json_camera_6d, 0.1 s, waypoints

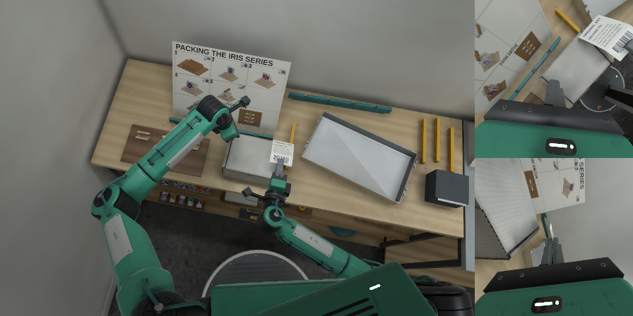R 144 17 1156, 21 -82 53, 7 -53 -84, 0. L -7 -91 1173, 30 21 93, 33 89 -31, 0. Base. Camera 1270, 2 -33 -94
{"right": {"position": [0.144, 0.017, 1.156], "rotation": [-0.975, -0.214, 0.052, 0.072, -0.532, -0.844], "gripper": 0.000}, "left": {"position": [-0.007, -0.091, 1.173], "rotation": [0.895, -0.397, -0.204, 0.327, 0.894, -0.307], "gripper": 0.000}, "base": [0.000, 0.000, 0.000]}

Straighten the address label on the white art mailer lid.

{"right": {"position": [0.096, 0.009, 1.159], "rotation": [-0.972, -0.228, 0.050, 0.091, -0.567, -0.818], "gripper": 0.000}, "left": {"position": [-0.007, -0.091, 1.173], "rotation": [0.900, -0.384, -0.206, 0.315, 0.900, -0.302], "gripper": 0.000}, "base": [0.001, 0.000, 0.000]}
